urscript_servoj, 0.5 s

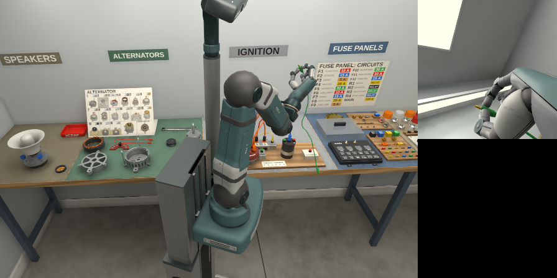R joints -68 0 139 -92 80, 198 443 1490, -31 82 47, 86 3 51, 0, tips 19 36 107, 21 55 108, 7 45 62. Torso joints 745. Base. Camera 226 -631 1895, -29 76 -58, 94 34 -2
servoj([-1.1944, -0.0008, 2.4267, -1.6087, 1.3995])
rq_move(255)
set_thumb([0.019, 0.036, 0.107])
set_index([0.021, 0.055, 0.108])
set_middle([0.007, 0.045, 0.062])
set_torso([0.745])
set_base([0.000, 0.000, 0.0000])

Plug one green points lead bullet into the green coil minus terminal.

servoj([-1.1969, 0.0000, 2.4258, -1.6085, 1.3971])
set_thumb([0.021, 0.044, 0.103])
set_index([0.021, 0.047, 0.102])
set_middle([0.007, 0.045, 0.063])
set_base([0.087, 0.003, 0.0642])
